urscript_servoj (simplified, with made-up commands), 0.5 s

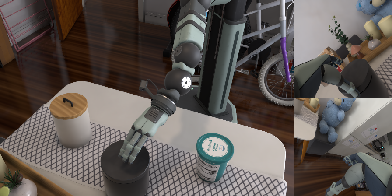R joints 136 20 68 110 69 -1 -1, 498 -68 267, 0 0 -100, 100 0 0, 81, tips 13 -10 103, 18 89 104, 3 90 105, -11 90 102. L joints 98 32 -52 42 -26 16 47, 618 677 132, 44 11 -89, -68 -61 -41, 81, tips 13 11 101, 17 -88 105, 3 -90 105, -11 -90 102. Torso joints 662. Camera 754 1129 683, -28 -72 -64, -93 36 0
right: servoj([2.3730, 0.3500, 1.1818, 1.9222, 1.2072, -0.0246, -0.0231])
right: rq_move(0)
right: set_thumb([0.013, -0.010, 0.103])
right: set_index([0.018, 0.089, 0.104])
right: set_middle([0.003, 0.090, 0.105])
right: set_ring([-0.011, 0.090, 0.102])
left: servoj([1.7071, 0.5565, -0.9038, 0.7262, -0.4594, 0.2835, 0.8178])
left: rq_move(0)
left: set_thumb([0.013, 0.011, 0.101])
left: set_index([0.017, -0.088, 0.105])
left: set_middle([0.003, -0.090, 0.105])
left: set_ring([-0.011, -0.090, 0.102])
set_torso([0.662])

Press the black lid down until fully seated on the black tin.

right: servoj([2.3733, 0.3510, 1.1818, 1.9233, 1.2072, -0.0244, -0.0230])
left: servoj([1.7366, 0.5375, -0.9357, 0.7602, -0.4990, 0.2441, 0.8023])
left: set_thumb([0.013, 0.011, 0.103])
left: set_index([0.017, -0.088, 0.104])
left: set_middle([0.003, -0.089, 0.105])
